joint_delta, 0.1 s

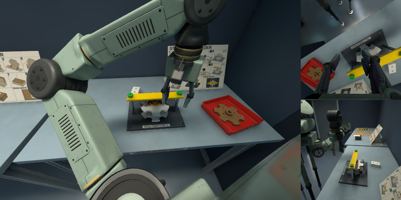R joints -20 114 48 116 47 111 117, 426 -226 221, 0 0 -100, 78 63 0, 60. Torso joints 606. Base. Head -25 43. Camera 231 -35 460, 66 -31 -69, -43 -90 0

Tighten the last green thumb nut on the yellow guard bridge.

done
